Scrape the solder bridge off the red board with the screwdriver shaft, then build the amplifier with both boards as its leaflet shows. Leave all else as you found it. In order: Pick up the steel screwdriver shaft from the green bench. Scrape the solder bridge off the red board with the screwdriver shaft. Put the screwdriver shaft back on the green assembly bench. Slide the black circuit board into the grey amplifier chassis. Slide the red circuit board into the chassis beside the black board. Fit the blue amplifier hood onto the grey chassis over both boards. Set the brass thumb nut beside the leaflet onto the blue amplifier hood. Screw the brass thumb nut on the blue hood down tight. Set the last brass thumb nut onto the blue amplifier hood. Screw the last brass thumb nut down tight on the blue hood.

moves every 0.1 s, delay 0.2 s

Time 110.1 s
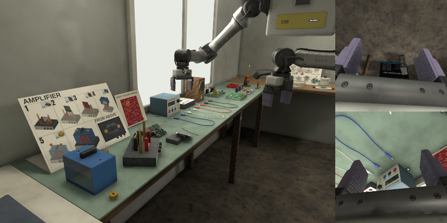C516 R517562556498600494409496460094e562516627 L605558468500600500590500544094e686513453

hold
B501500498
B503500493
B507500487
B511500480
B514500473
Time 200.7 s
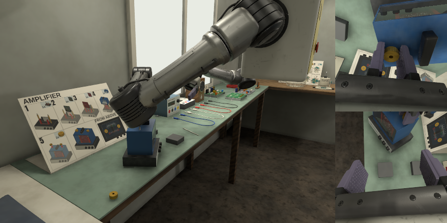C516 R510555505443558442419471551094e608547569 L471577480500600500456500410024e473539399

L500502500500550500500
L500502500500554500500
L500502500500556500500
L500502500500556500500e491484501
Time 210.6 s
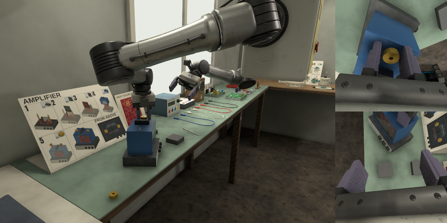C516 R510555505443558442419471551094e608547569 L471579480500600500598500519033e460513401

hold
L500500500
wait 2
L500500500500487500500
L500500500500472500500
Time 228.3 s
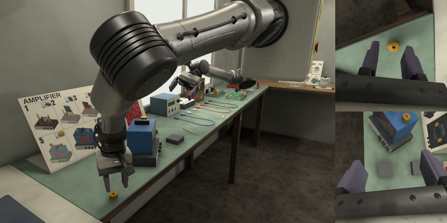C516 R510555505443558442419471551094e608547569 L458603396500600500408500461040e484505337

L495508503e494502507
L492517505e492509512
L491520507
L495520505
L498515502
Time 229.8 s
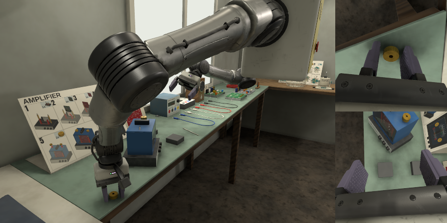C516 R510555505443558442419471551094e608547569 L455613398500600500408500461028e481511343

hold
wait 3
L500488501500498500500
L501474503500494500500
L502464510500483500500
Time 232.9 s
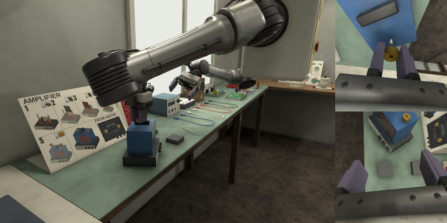C516 R510555505443558442419471551094e608547569 L470573452500600500583500444024e467518371

L500508500
L500506500
L500506500
L500505500
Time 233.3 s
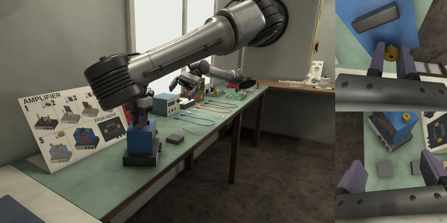C516 R510555505443558442419471551094e608547569 L470576452500600500583500444024e468520371

L500504500
L500501500
L500501500500502500500
L500501500500513500500
L500501500500526500500
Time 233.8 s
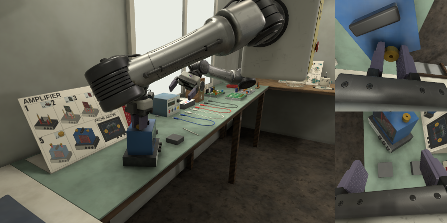C516 R510555505443558442419471551094e608547569 L470577452500600500583500444024e468521371

L500501500500540500500
L500501500500551500500e495490502
L500501500500556500500
L500501500500556500500
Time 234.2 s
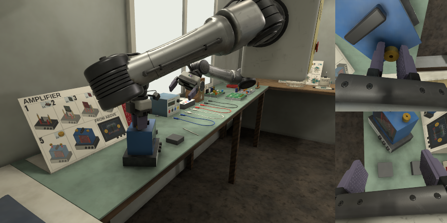C516 R510555505443558442419471551094e608547569 L470577452500600500550500413024e467518372

L500501501500556500500
L500501501500557500500
L500501501500557500500e496491503
L500501501500557500500
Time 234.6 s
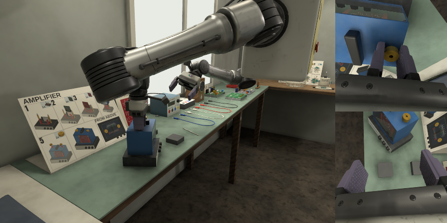C516 R510555505443558442419471551094e608547569 L470577452500600500459500409024e466515372

L500501501500557500500
L500501501500556500500e496490502
L500501501500556500500
L500501501500557500500
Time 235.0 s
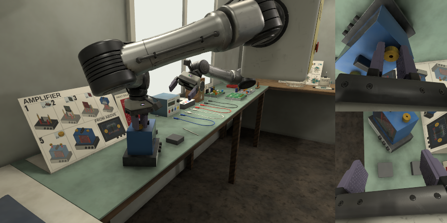C516 R510555505443558442419471551094e608547569 L470577452500600500405500469024e464511373

L500501501500557500500
L500501501500557500500
L500501501500556500500e497492503
L500501501500556500500
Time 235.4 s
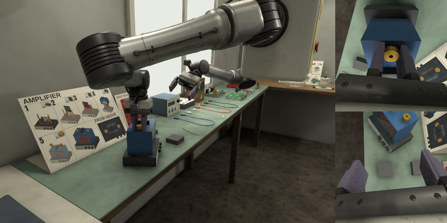C516 R510555505443558442419471551094e608547569 L470577452500600500414500551024e463508374

L500501501500556500500
L500501501500556500500
L501501501500556500500e497491504
L501501501500556500500
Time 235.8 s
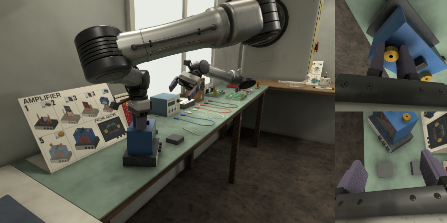C516 R510555505443558442419471551094e608547569 L470577452500600500470500595024e462505375

L501501501500556500500
L501501501500556500500
L501501501500557500500
L500501501500555500500e497491505
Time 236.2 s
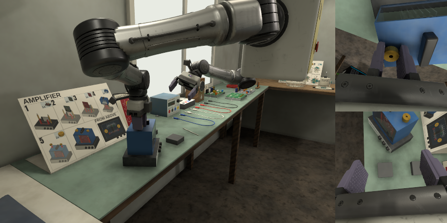C516 R510555505443558442419471551094e608547569 L470577452500600500560500580024e461502376

L500501500500546500500
L500501500500534500500
L500501500500519500500
hold
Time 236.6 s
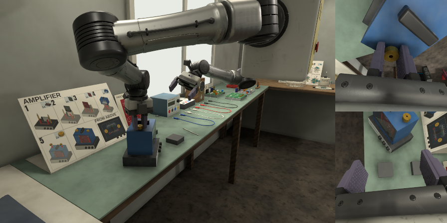C516 R510555505443558442419471551094e608547569 L470577452500600500597500525024e460499378

hold
L500501500500500500510
L500501500500500500509
hold
L500501500500499500500
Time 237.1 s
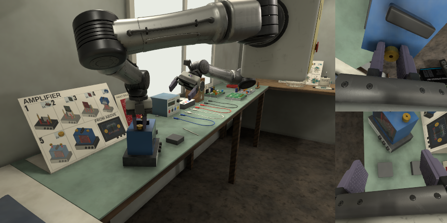C516 R510555505443558442419471551094e608547569 L470577452500600500598500519024e460499378

hold
hold
L500500501500498500500
L500500501500487500500
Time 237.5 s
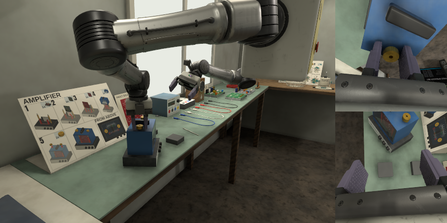C516 R510555505443558442419471551094e608547569 L470578452500600500598500519033e460499378

L500500500500473500500
L500500499500459500500
L500500500500449500500
L500500500500445500500e501504499
